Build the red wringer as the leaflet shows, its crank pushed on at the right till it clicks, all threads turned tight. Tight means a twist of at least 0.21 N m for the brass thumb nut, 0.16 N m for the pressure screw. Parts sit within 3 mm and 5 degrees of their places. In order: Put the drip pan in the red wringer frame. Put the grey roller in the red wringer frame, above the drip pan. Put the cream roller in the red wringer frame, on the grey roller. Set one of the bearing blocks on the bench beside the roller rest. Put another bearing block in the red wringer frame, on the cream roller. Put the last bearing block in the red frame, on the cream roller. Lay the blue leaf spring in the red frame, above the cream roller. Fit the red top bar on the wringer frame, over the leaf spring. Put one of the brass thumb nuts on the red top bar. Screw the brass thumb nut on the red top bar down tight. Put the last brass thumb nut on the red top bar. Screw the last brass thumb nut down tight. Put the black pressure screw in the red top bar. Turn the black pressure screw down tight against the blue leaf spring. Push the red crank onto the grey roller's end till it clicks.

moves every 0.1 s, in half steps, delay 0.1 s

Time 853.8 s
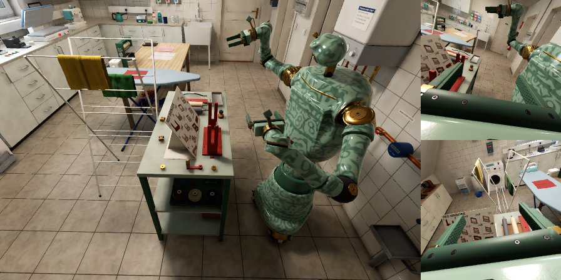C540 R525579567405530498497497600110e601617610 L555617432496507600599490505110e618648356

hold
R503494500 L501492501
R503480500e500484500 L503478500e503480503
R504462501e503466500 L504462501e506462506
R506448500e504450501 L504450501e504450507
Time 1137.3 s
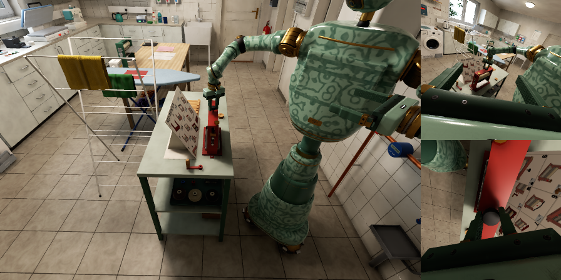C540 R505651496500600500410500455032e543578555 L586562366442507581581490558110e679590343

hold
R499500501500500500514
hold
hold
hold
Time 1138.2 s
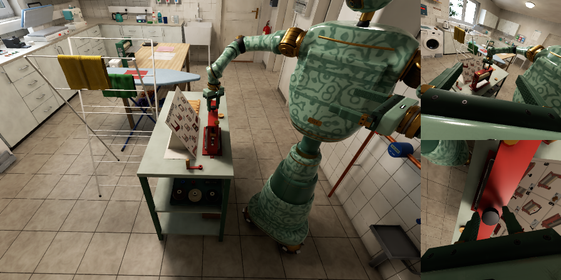C540 R505651496500600500422500437046e544579555 L586562366442507581581490558110e679590343

R501500501501394499500e506516500
R500500500501394499500
R500500497500394500500
R501500499499394499500
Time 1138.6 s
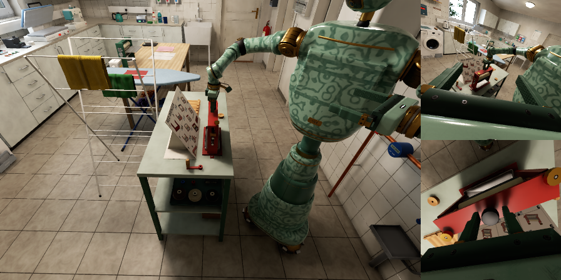C540 R505651496500600500489500401046e545582555 L586562366442507581581490558110e679590343

R503498500499394499500
R501498501500394500500
R500500500500394500500
R500500500500394500500
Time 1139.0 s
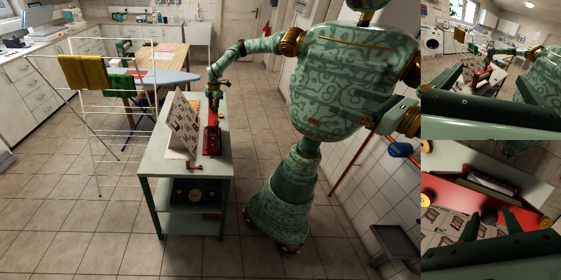C540 R505651496500600499563499422046e546584555 L586562366442507581581490558110e679590343

R500500500500394500500e504514498
R500500500500394500500
R500500500501394499500
R501498501500394500500e506514497
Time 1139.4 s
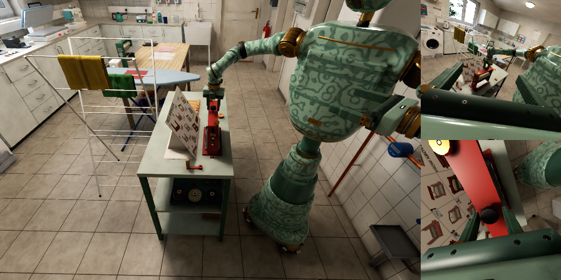C540 R505652496500600499599500489046e546586555 L586562366442507581581490558110e679590343

R501498499500394500500
R503500500500394500500
R500500500500392500500e506516497
R500500500500392500500
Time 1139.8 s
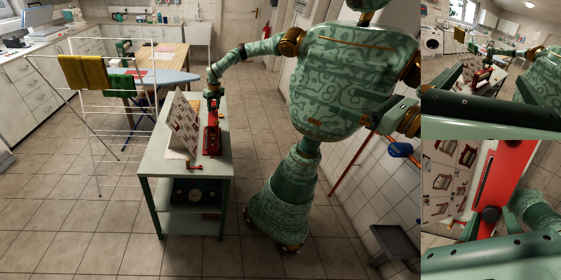C540 R505651496500600500578500562046e547588554 L586562366442507581581490558110e679590343

R500500500499396499500e507520496
R501498501499394499500
R500500500500394500500
R500500500500394500500e506516494
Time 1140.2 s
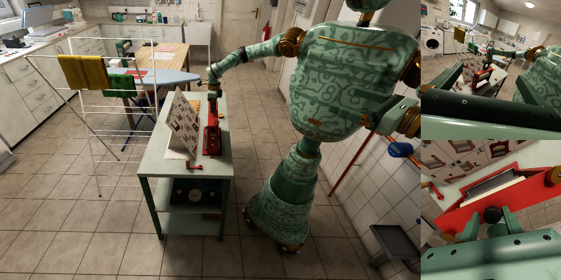C540 R505651496501600500511500599046e549592554 L586562366442507581581490558110e679590343

R500500500500394500500
R501500499500394500500
R500498500500394500500e507518496
R501498501499394499500
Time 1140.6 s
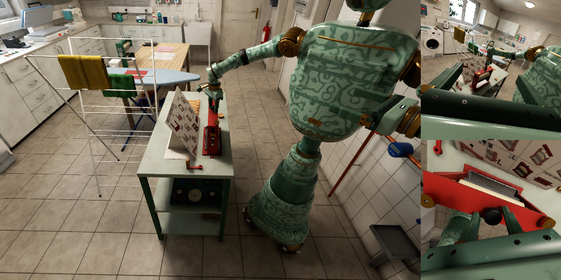C540 R505651496500600501437499578046e550595553 L586562366442507581581490558110e679590343

R501500501499416499500
R500500500500460500500
hold
hold
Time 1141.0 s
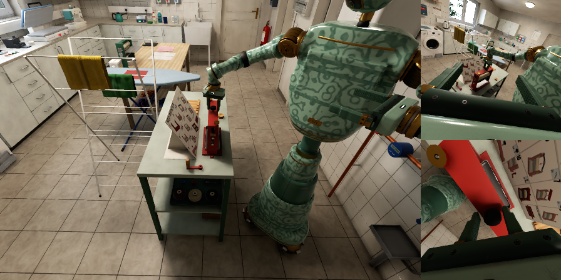C540 R505651496500600500405500532046e551598552 L586562366442507581581490558110e679590343

R500498500500500500460
R500498500500500500460
R501500501500500500460
hold
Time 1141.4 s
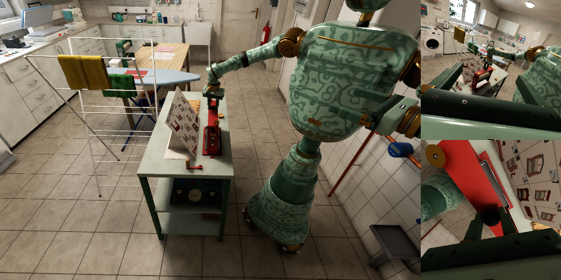C540 R504651496500600501405499532032e551598552 L586562366442507581581490558110e679590343

R504500498500508500500
R504500498500546500500e500498500
R504500498500588500500
R506500500500608500500
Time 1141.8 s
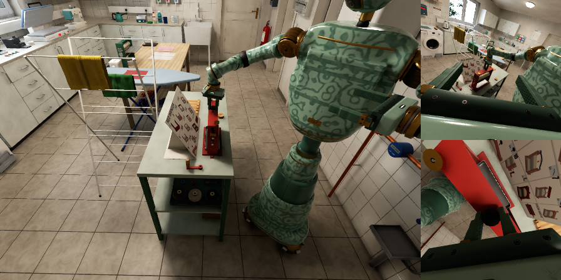C540 R504651496499600501410499544032e550597552 L586562366442507581581490558110e679590343

R507500498500614500500e494486506
R507500498500614500500
R508500497500614500500
R508500497500614500500e494484503
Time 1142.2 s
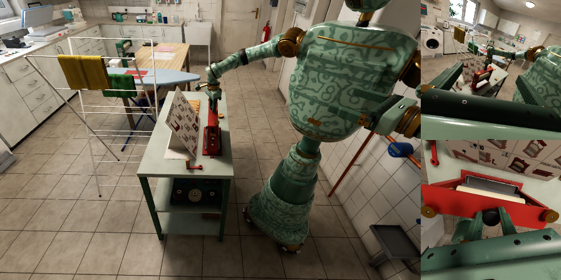C540 R504651497500600500469500595032e549594553 L585562366442507581581490558110e679590343

R510500496500614500500e494486503
R508500494500614500500e493486502
R508500494500614500500e493486502
R508500491499614499500
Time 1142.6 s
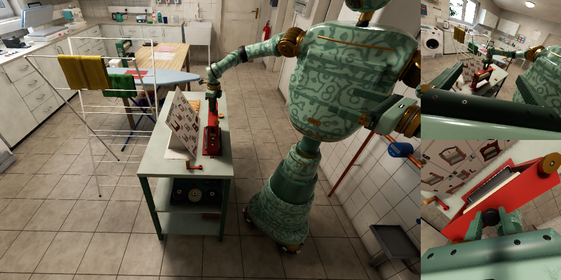C540 R504652497499600500550500587032e548591554 L586562367442507581581490558110e679590343

R508500491499614499500
R507500490499614499500
R505500491497614500500e496490502
R504500490497614500500e499494501
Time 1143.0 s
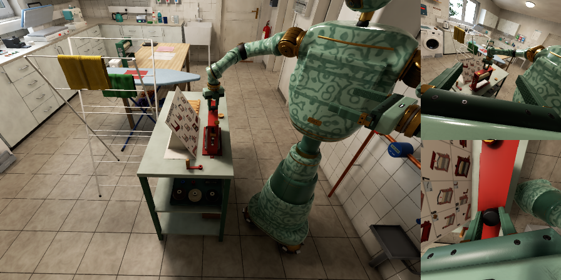C540 R505652497500600501597500522032e546587555 L586562367442507581581490558110e679590343

R504500490499614501500e497492500
R501500490497614503500
R501500490497608503500
R500500492499570501500
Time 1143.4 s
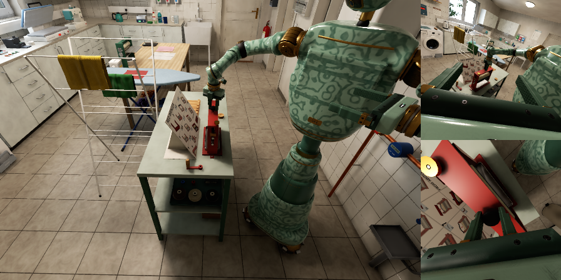C540 R505652497501600500583500444032e546585555 L586562367442507581581490558110e679590343

R498500493499530501500
hold
R503500494
R503500494499504499517
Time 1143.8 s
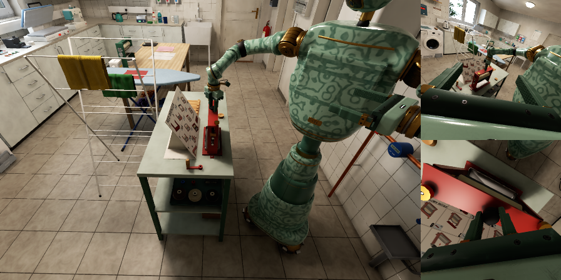C540 R505652496500600500563500422032e545584555 L586562366442507581581490558110e679590343

hold
hold
hold
R500494503
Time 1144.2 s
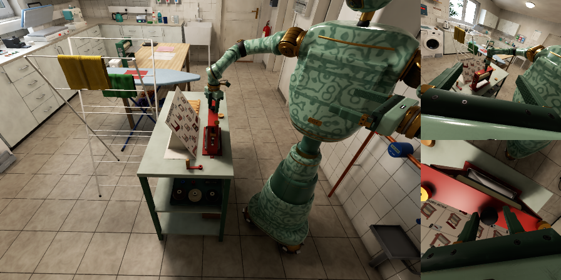C540 R505652496500600500562500421049e545584555 L586562366442507581581490558110e679590343

R500470503
R497448497499496501500
R488450483494476506500
R477466469490454513500
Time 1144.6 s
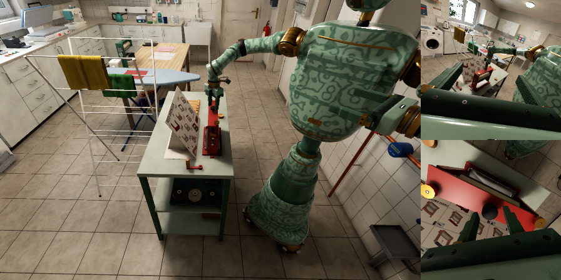C540 R505646496500600499562499422049e546582556 L586562366442507581581490558110e679590343

R465480461489440517500
R459492453489432520500
R458502443491430524500e484516479
R458510434492430528500
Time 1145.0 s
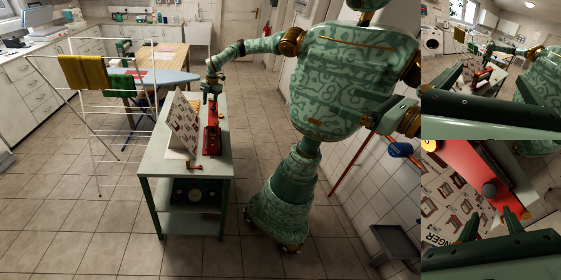C540 R498641488491599490588504453049e544583554 L586562366442507581581490558110e679590343

R454520423496432533500
R454528415501434534500e475536451
R454534409504436537500e487574438
R457540401507436539500
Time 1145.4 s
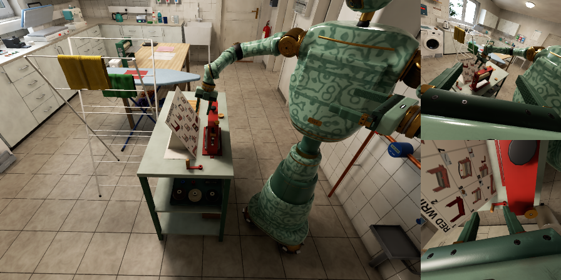C540 R488645473477595480597524501049e538588546 L586562366442507581581490558110e679590343

R461546399514440541500
R467550399518442542500
R479556400524446545500
R494560408529448547500
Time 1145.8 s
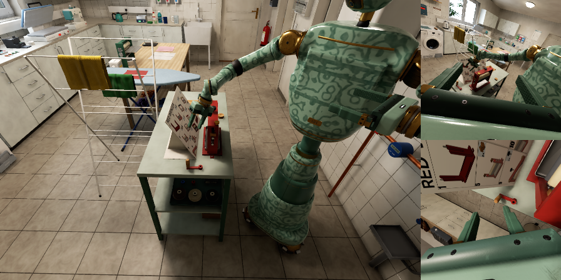C540 R479655453461588475576547544049e537605529 L586562366442507581581490558110e679590343

R514566428536450549500
R531574447542454549500
R549580472549458547500
R558584492553464545500
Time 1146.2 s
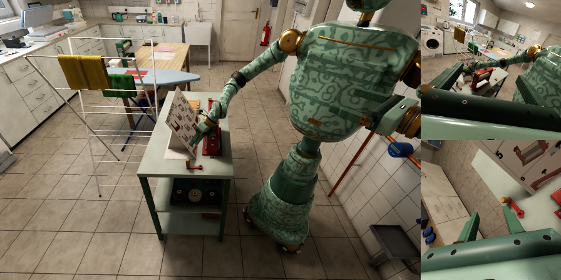C540 R480670437441578480537548579049e540616514 L586562366442507581581490558110e679590343

R560588507556468543500
R555586511557474538500
R536578509547482529500
R514566505533490518500
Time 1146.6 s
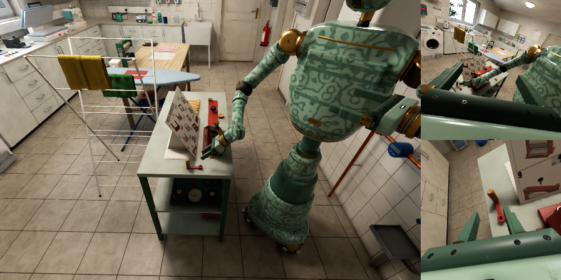C540 R491688438423563493505516599049e549625505 L586562366442507581581490558110e679590343

R502538504517496508500
hold
R501500501
hold
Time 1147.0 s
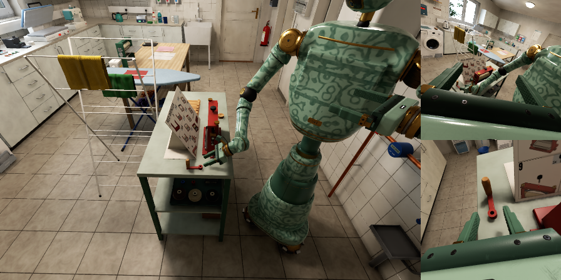C540 R493698438418558499499500600049e552628498 L586562366442507581581490558110e679590343

R500502500499500499497
R497510500
R494518500
R489528497
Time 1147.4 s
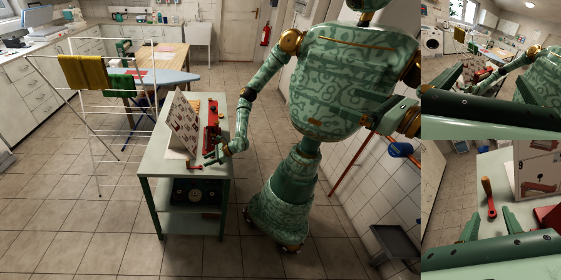C540 R493699439419558499500501600046e552628497 L586562366442507581581490558110e679590343

R486538497499500501500
R483538498
R484530499500500500500
R487522499
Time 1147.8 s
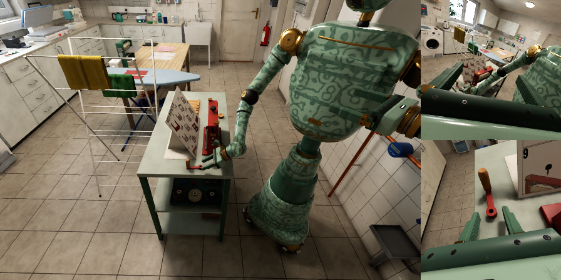C540 R490706438418557499500501600046e554628490 L586562366442507581581490558110e679590343

R492516500
hold
hold
hold
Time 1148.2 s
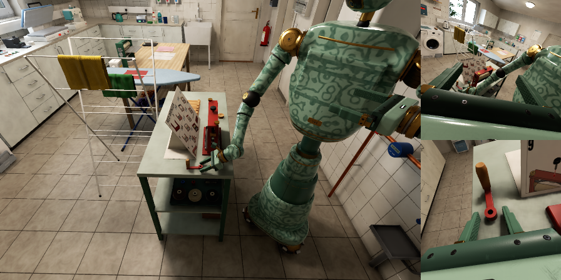C540 R488710438418558499500501600046e554628485 L586562366442507581581490558110e679590343

hold
R500500503500500500460
R500500500500500500460
R500498500500500500460
R500498500500500500477
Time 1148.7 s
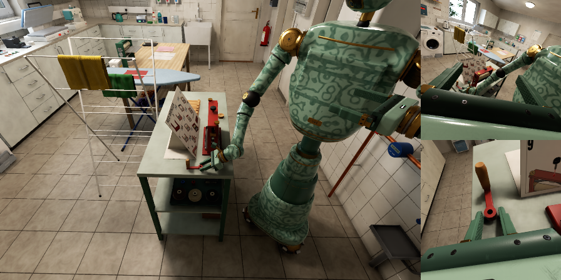C540 R488710438418558499500501600023e554628485 L586562366442507581581490558110e679590343

hold
hold
R501484499
R503454500
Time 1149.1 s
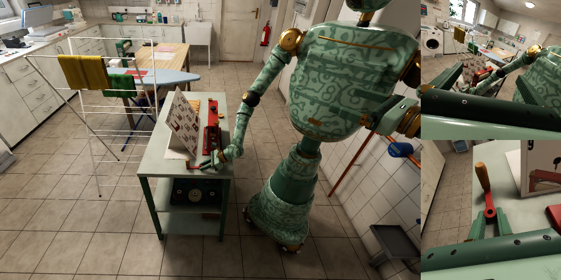C540 R488710438419558499500501600023e554628485 L586562366442507581581490558110e679590343

R497424503499502499500
R494404503497506497500
R492392500496508496500
R490388499494508494500
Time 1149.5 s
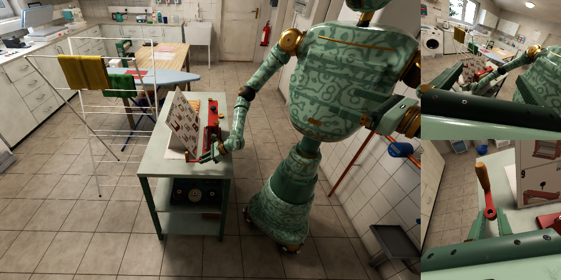C540 R487693438420560500502502600023e550626497 L586562366442507581581490558110e679590343

R489390503493508493500
R487392507491510492500e477478530
R489394520488516486500e479480530
R491402541484522482500e485482536
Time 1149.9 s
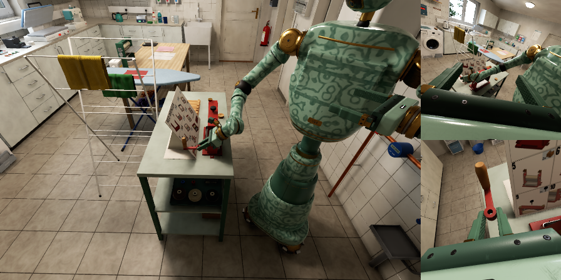C540 R485670439424565501509508599023e545622505 L586562366442507581581490558110e679590343

R493416562478528476500
R495430581474534472500
R498448595471536470500
R500464605468538467500
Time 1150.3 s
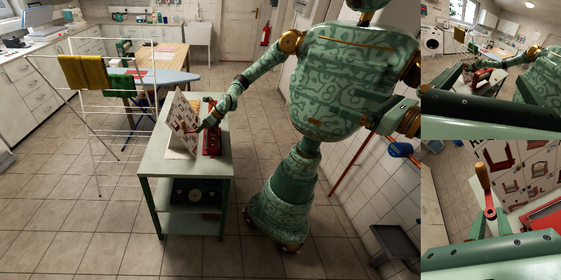C540 R485653452438578503532522592023e544619515 L586562366442507581581490558110e679590343

R501476609468538467500
R502480610470538468500
R504482609471536470500e527470581
R504484609472532471500e538478573
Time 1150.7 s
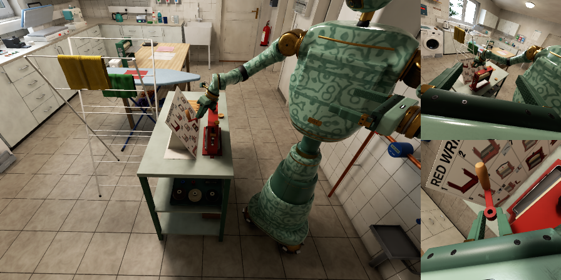C540 R485648475458591497560531574023e546612534 L586562366442507581581490558110e679590343

R504486609474530472500e545486563
R504488612477528475500e546490553
R504490612478526479500e546494544
R502490610480524481500e543496536
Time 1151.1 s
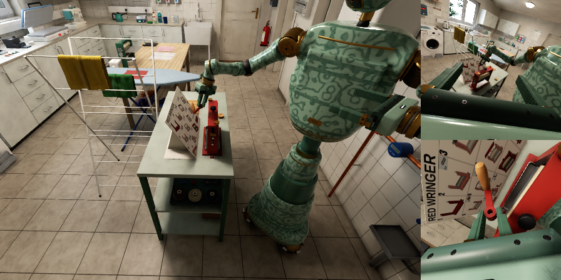C540 R487644497474595485579530554023e556609547 L586562366442507581581490558110e679590343

R502492610481520482500e537496527
R504494612484518485500e532492525
R507500612487516485500e527494521
R510508609485516483500
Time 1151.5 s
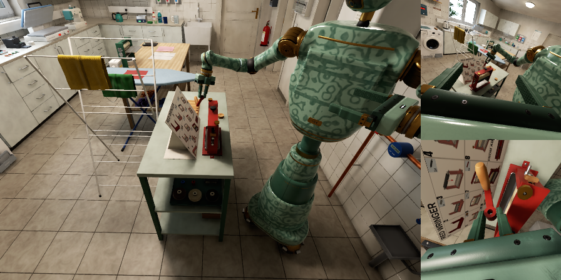C540 R487643520482595475589527538023e564608553 L586562366442507581581490558110e679590343

R515524603483518483500
R520542594481520482500
R530564576481520482500
R537580554481520482500
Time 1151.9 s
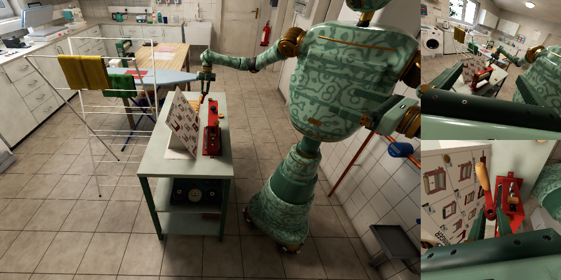C540 R491649541490593464595519523023e568607556 L586562366442507581581490558110e679590343

R539592532481520482500
R539598515483518483500
R541600503484514485500
R540600496484514485500
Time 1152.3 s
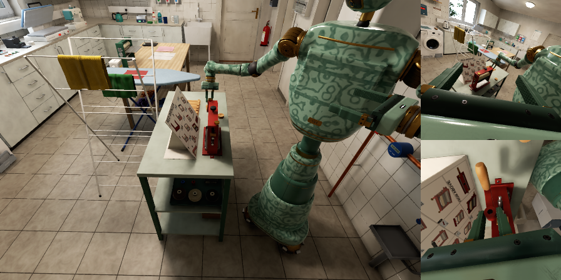C540 R499669547496587451599509508023e570612552 L586562366442507581581490558110e679590343

R535586486486514486500
R528566477490510487500
R518540478494506492500
R508516488
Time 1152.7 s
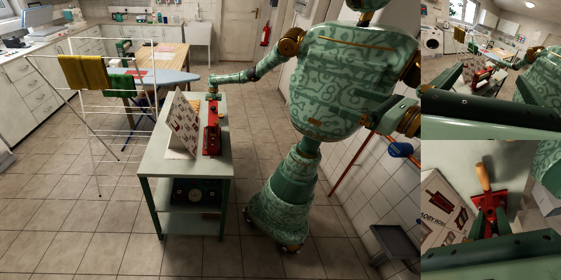C540 R506687544499582443600500499023e568617546 L586562366442507581581490558110e679590343

hold
hold
hold
R493496499
R490496496
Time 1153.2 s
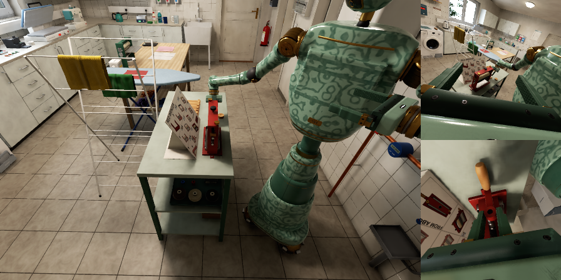C540 R506688543499582443600499498023e568618545 L586562366442507581581490558110e679590343

R489496495
R493498493
R496498493
R500498494
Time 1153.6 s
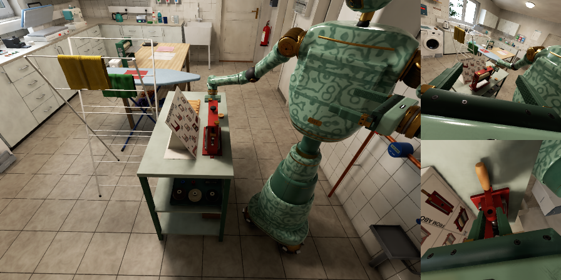C540 R504687542499582443600499498023e566618544 L586562366442507581581490558110e679590343

R501498496
hold
hold
hold
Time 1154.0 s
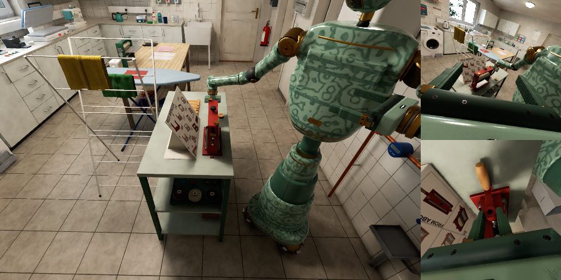C540 R504687541499582443600499498023e566618544 L586562366442507581581490558110e679590343

R501500499
R501500496
R503500491
R501498490e505510491
R501498490e505510491
